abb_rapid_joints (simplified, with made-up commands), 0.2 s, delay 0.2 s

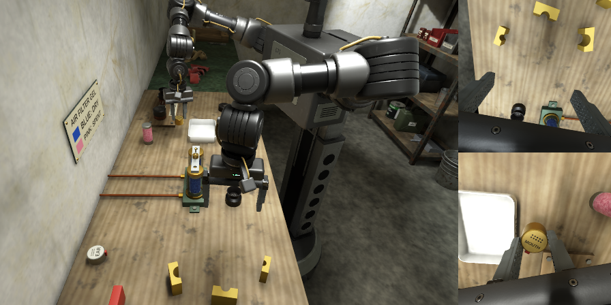R joints 109 25 -118 113 -66 9 -93, 482 -190 102, 0 0 -100, 100 -3 0, 36. L joints 132 45 -137 94 -73 27 15, 523 441 221, 0 0 -100, 90 -43 0, 110. Torso joints 737. Base. Camera 746 856 707, -35 -73 -59, -92 39 7
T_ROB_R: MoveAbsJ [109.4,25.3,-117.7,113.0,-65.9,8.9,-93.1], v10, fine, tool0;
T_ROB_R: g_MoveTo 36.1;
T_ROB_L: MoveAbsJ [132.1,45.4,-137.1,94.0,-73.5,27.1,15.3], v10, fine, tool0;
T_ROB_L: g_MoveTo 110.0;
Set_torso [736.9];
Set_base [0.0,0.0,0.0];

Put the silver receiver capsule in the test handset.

T_ROB_R: MoveAbsJ [109.5,25.6,-117.7,113.3,-65.9,8.9,-93.1], v300, fine, tool0;
T_ROB_R: g_MoveTo 25.5;
T_ROB_L: MoveAbsJ [132.0,45.1,-137.0,94.0,-73.5,27.2,15.5], v500, fine, tool0;
Set_base [28.2,-2.9,-12.5];
